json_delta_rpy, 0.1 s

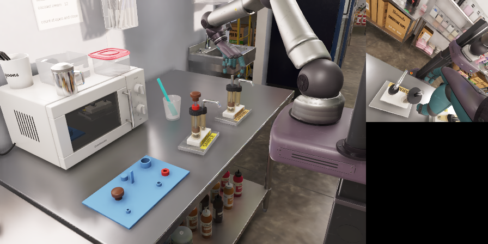R 444 -333 227, 0 0 -100, -98 21 0, 63, tips 15 8 124, 23 85 126, 6 86 125, -10 41 62, -22 40 58. Base. Camera -24 889 660, 45 -76 -46, -87 -50 -3

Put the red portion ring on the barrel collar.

{"arm": {"ring": {"ring_x": 0.0, "ring_y": 0.1, "ring_z": 1.5}}}
